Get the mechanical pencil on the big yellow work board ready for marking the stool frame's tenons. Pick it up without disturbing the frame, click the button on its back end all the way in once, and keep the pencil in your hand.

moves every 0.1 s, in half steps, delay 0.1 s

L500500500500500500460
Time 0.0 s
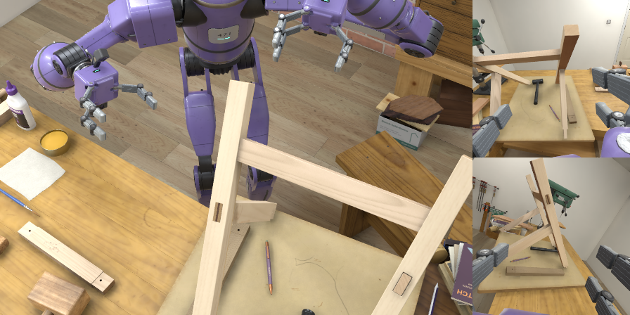C549 R431743489566507425428480434128e353792589 L529719502463529412407491536128e611759570

L498512490506500500460
L494532474514498502460
L494554454520498502460
L493570440526498502460
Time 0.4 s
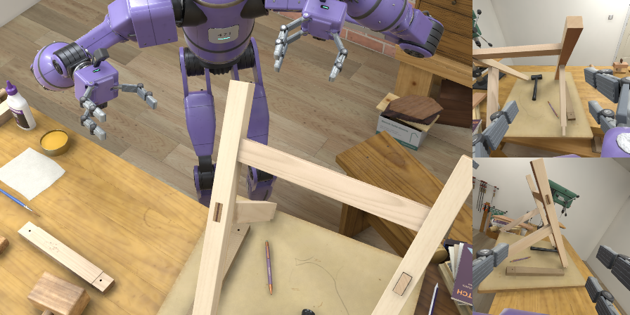C549 R431743489566507425427480434128e353792589 L528724499464535414407488535103e611758569

L495576434530498500460
L499576432530498500460
L501576430530498500460
L503576428530498500460
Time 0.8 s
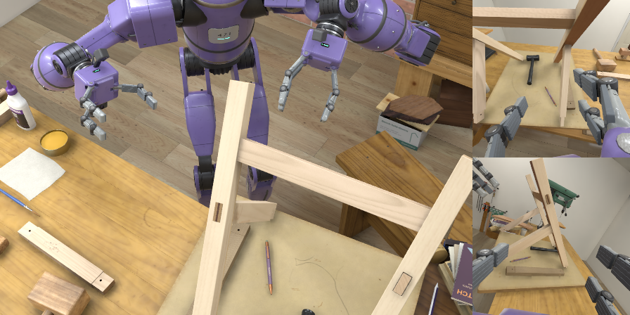C549 R431743489566507425427480434128e353792589 L527740484464553423407481530078e608760563

L503576428528498500460
L503576430528498498475
L501574430528498498500
L499574430528498498500
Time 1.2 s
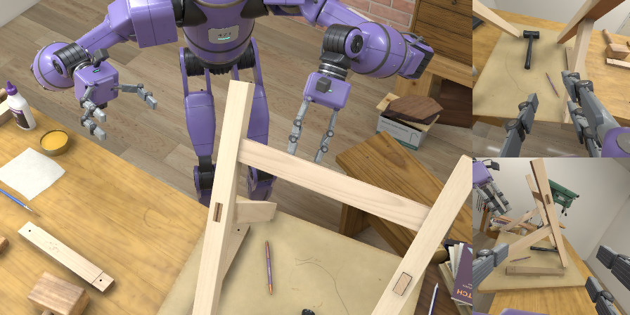C549 R431743489566507425427480434128e353792589 L528757468466569436406475524046e602763554

L497576430530498498500
L493576430530498496500
L487576432530498496500
L483578436530498496500
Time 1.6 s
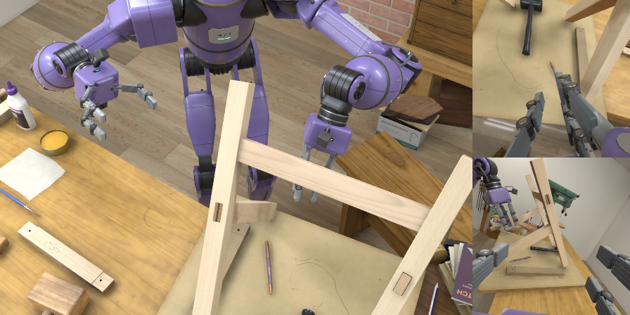C549 R431743489566507425427480434128e353792589 L527773453468582453405473517026e592764543

L477578438530498496500
L469578442530496494500
L459576446530494494500
L451576453530494494500
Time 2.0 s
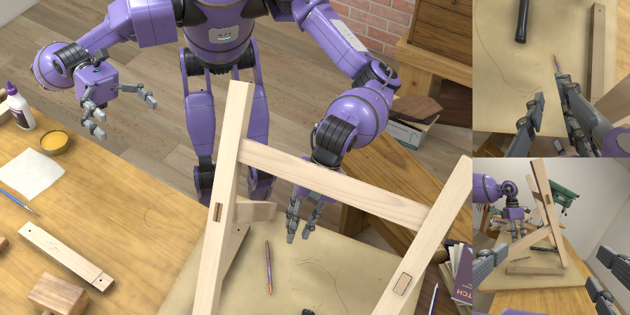C549 R431743489566507425427480434128e353792589 L522791440471592474404472509026e576763529

L448570461526494496500
L448560471522494496500
L454546479518496496500
L462534486514496496500
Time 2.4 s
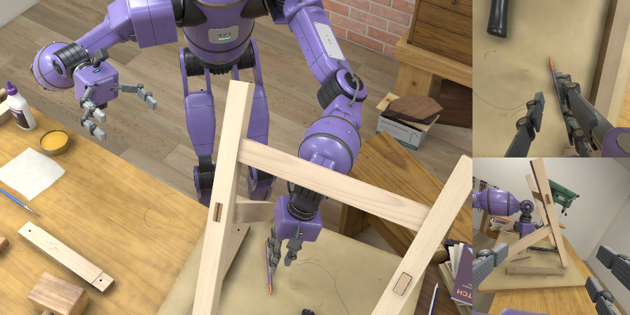C549 R431743489566507425427480434128e353792589 L511805432475596492403474500026e553759518

L476520494508498496500
L490508498
hold
hold
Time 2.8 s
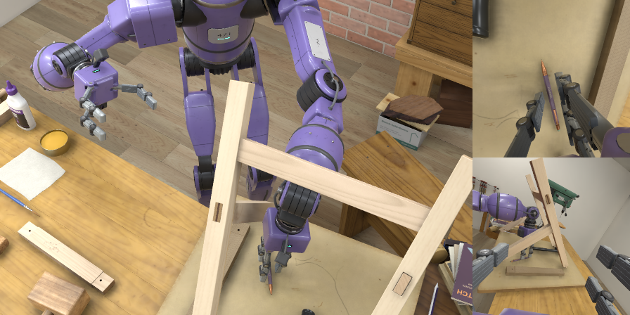C549 R430743489566507425427480434128e353792589 L507809431477597497403476497026e541755515

hold
L498502498
L498506498502500496500
L498510500502500492500
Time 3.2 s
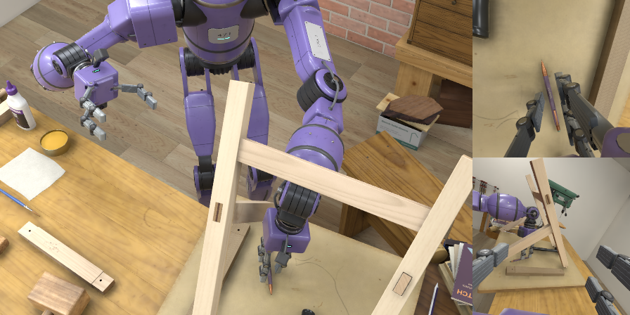C549 R431743489566507425427480434128e353792589 L507809431477597497403477497026e541756515

L496510500502500492500
L498510498502500494500
L496508498502500494500
L498510500502498494500
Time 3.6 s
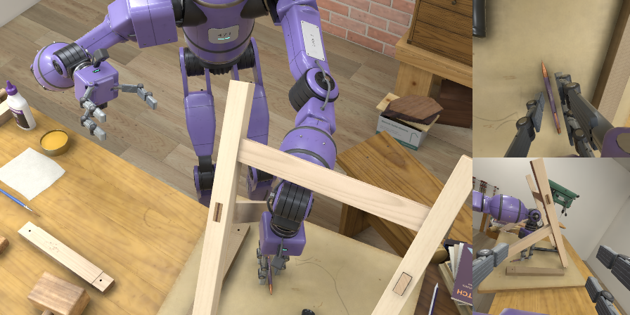C549 R431743489566507425427480434128e353792589 L506811431482598499402482497026e536754514

L498510500
L500510500
L500500500
hold
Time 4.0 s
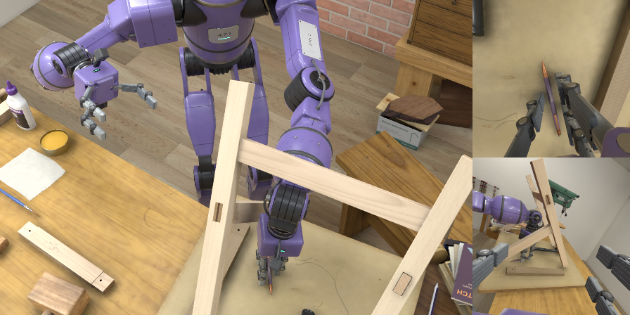C549 R431743489566507425427480434128e353792589 L506812431484599499401484496026e533753514

hold
hold
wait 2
L500502498500500500488
L500504498
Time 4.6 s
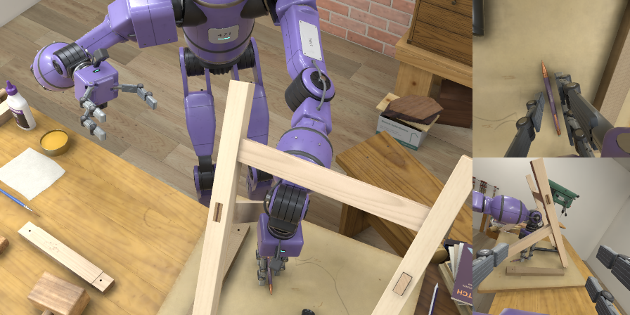C549 R431743489566507425427480434128e353792589 L506812431484599499401484496026e533753514

L500506500
L500508500
hold
hold
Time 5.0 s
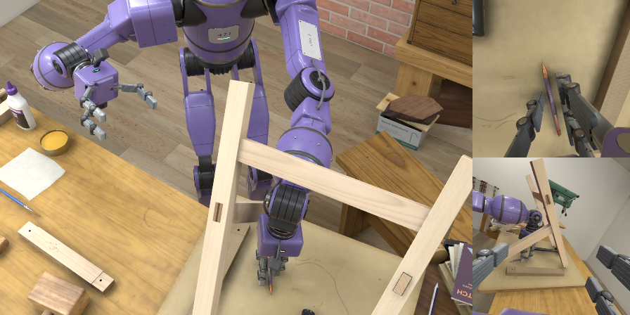C549 R431743489566507425427480434128e353792589 L506812431484599499401484496025e533753514

hold
hold
L498508500500500502478
hold
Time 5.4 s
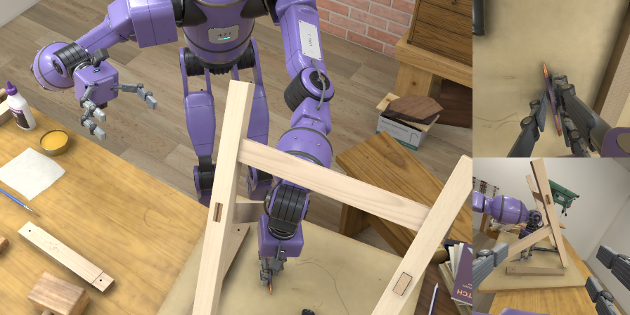C549 R431743489566507425427480434128e353792589 L506813431485599499401485496014e533753514

hold
L500502498
hold
hold
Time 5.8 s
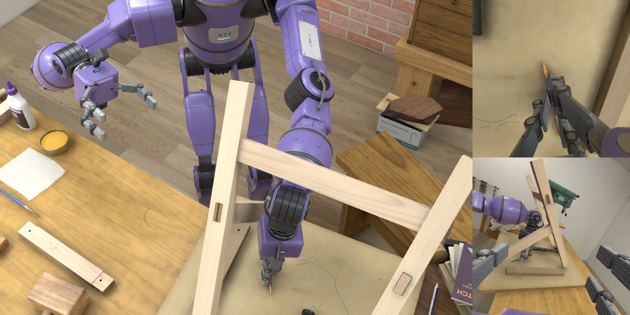C549 R431743489566507425427480434128e353792589 L506813431484599499401484496008e533753514

L506492496494502502500
L510480496486504504500
L518464496480506506500
L520454498474508508500
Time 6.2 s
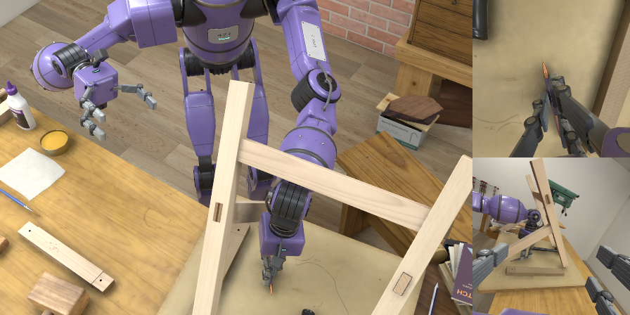C549 R430743489566507425428480434128e353792589 L507811430483598495402483498008e540756515

L522450498468508508500
L522450498466510508500
L522452500464510510500
L520456502464508510500
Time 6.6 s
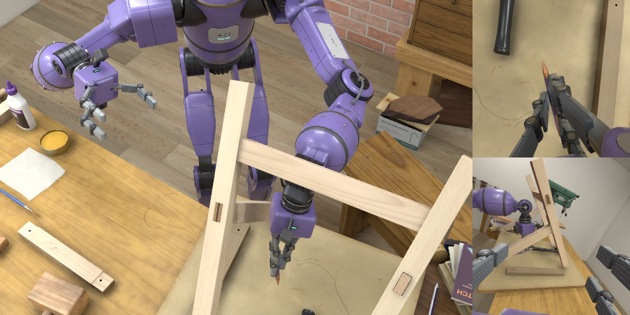C549 R431743489566507425428480434128e353792589 L511801429477594473403479509008e560761521

L518462504464508508500
L516464504464508506500
L516470508464506506500
L516476510462506506500
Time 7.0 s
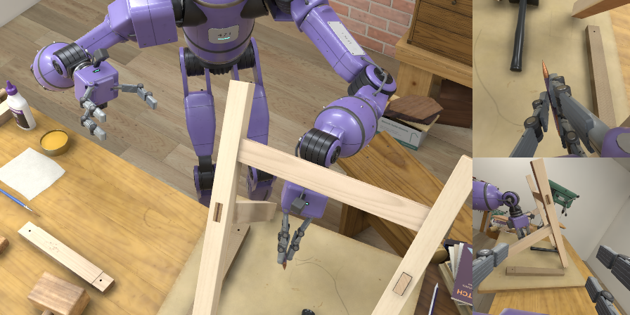C549 R431743489566507425428480434128e353792589 L516792430470581451405478521008e575767530

L514482510462506506500
L514486510462506506500
L512490512462506506500e535548556
L512496514462506506500
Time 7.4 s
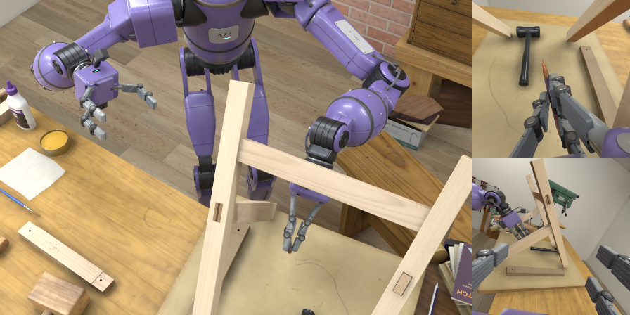C549 R431743489566507425428480434128e353792589 L519787432464563431407481531008e586774541

L514502514462506504500
L514510514462506504500
L512516514462508504500
L512520514464508504500
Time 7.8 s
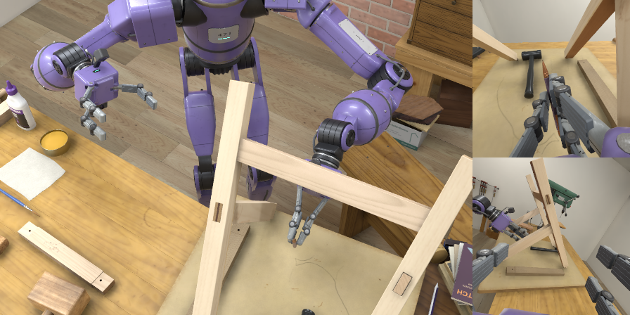C549 R431743489566507425428480434128e353792589 L522787436458537417409489541008e593788557

L514522510466508504500
L512524508470506502500
L510524506478506502500
L506518506484504502500
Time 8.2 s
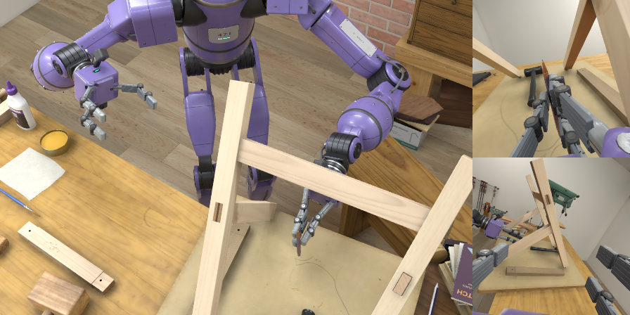C549 R431743489566507425428480434128e353792589 L524791438453517413412497547008e594793564

L504510502492502500500
hold
hold
L500500500500500500500
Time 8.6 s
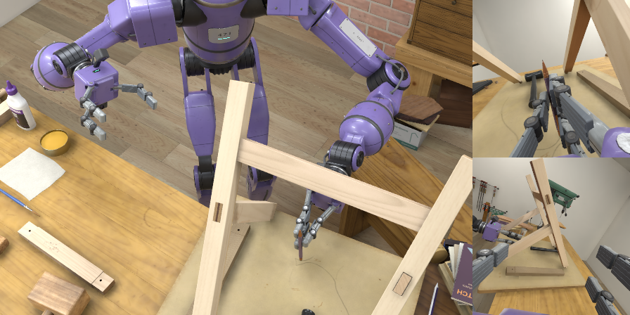C549 R431743489566507425428480434128e353792589 L525794439451510413413500549008e595794567

hold
hold
L500504500
L500510502
L500514502
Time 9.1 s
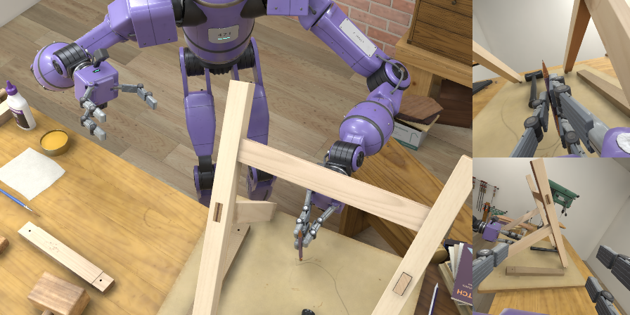C549 R431743489566507425427480434128e353792589 L525795439451510413413500549008e595795567

L500512500
L500510500
L500510502
L500514502
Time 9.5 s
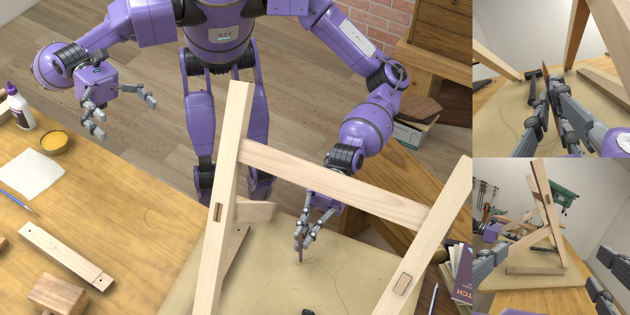C549 R431743489566507425427480434128e353792589 L525796439451510413413501549008e594795567

L500516500
L500520500
L502524500
L502528500
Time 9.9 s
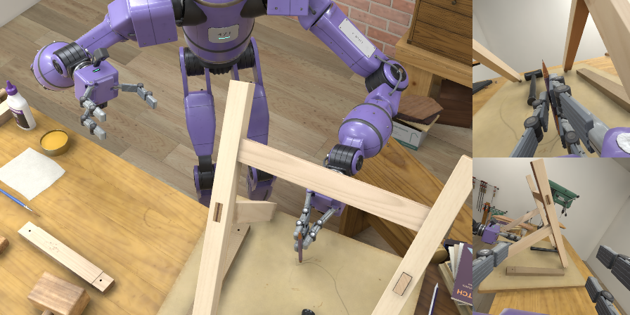C549 R431743490566507425427480434128e353792590 L525797440451508413413501549008e594796568

L500502498504500500500
hold
hold
hold
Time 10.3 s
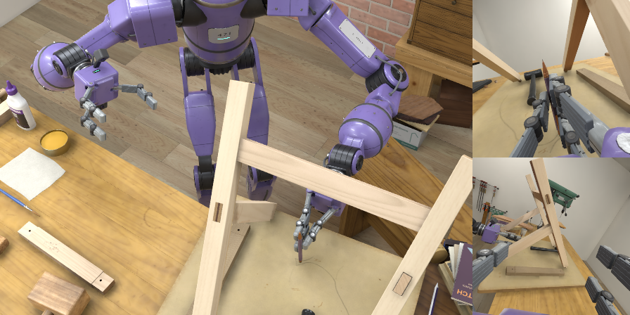C549 R431744489566507425427480434128e353792590 L525797439451509413413500549008e594796568

hold
hold
L502488500508500496500
L502474502514500492500
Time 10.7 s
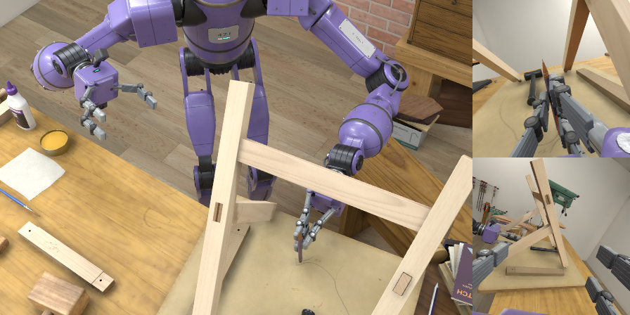C549 R431743489566507425427480434128e353792589 L525797439451510413413500549008e594796568

L504466508520500488500
L508466514524500486500
L510470518526500486500
L510476518526500486500
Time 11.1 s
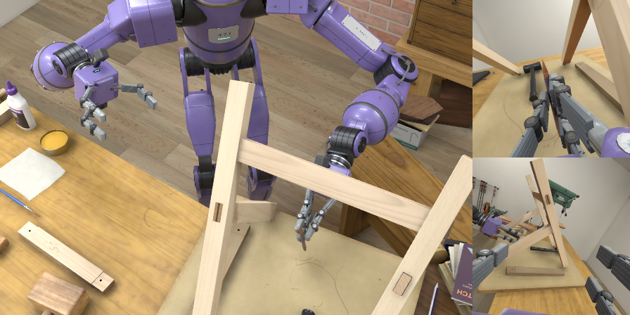C549 R431743489566507425427480434128e353792589 L527790442453528416413500549008e598787565

L510478518526500486500e522428480
L510478518526500486500e518430478
L508480516524502486500
L506486512518502490500
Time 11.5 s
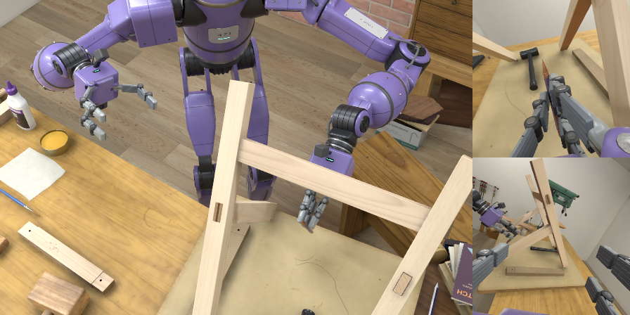C549 R431743489566507425427480434128e353792589 L529785446457548423413500549008e603773561

L504490506510500494500
hold
hold
hold
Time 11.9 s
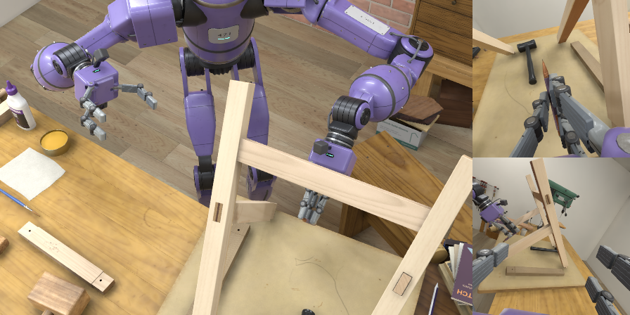C549 R431743489566507425427480434128e353792589 L529783447459554427413501549008e604768558

hold
hold
hold
hold
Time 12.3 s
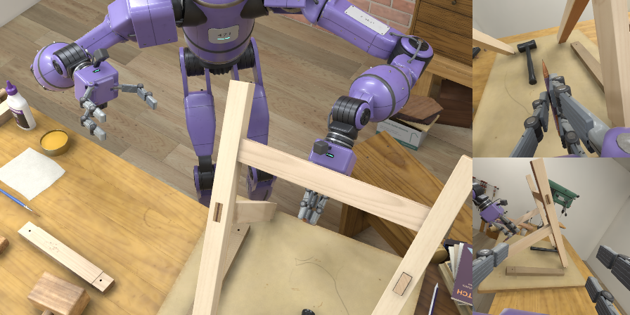C549 R431743489566507425427480434128e353792589 L529783447459554427413501549008e604768558

hold
hold
hold
hold
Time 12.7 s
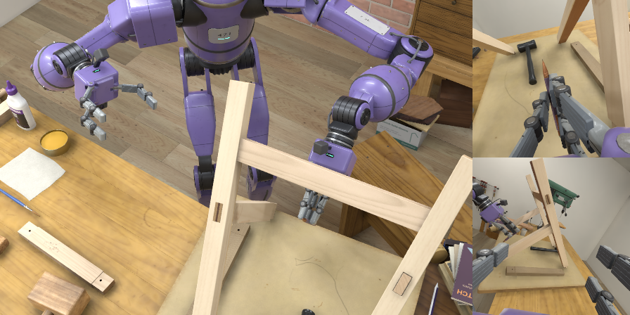C549 R431743489566507425427480434128e353792589 L529783447459554427413501549008e604768558

done
